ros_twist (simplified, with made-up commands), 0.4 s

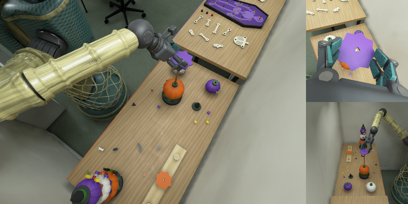R 732 -209 410, 60 29 -75, 45 -89 1, 81. Base. Camera 695 -649 947, -7 38 -92, 99 15 -1

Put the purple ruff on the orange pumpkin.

twist: {linear: {x: 0.000, y: -0.002, z: -0.021}, angular: {x: 0.00, y: 0.00, z: 0.00}}
gripper: {position: 0.073}
cmd_vel: {linear: {x: 0.000, y: 0.000}, angular: {z: 0.000}}
